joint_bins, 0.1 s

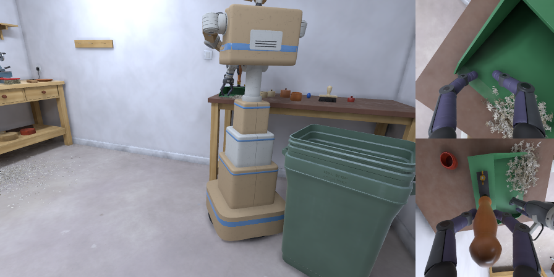R joints 103 -11 -122 47 -73 32 14, 479 -89 1045, 0 0 -100, -71 70 0, 25, tips 0 -20 145, 0 21 146. L joints 80 -11 -119 71 -62 -19 -87, 418 43 879, 31 4 -95, 15 -99 0, 27, tips 0 23 146, 0 -21 146. Torso joints 618. Base. Camera -1359 620 1116, 92 -22 -32, -23 -97 2

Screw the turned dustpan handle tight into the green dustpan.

127 130 133 129 125 123 170 19 128 128 128 128 128 128 128 128 128 128 128 128 128 74 128 128 128 128 127 128 128 128 128 128
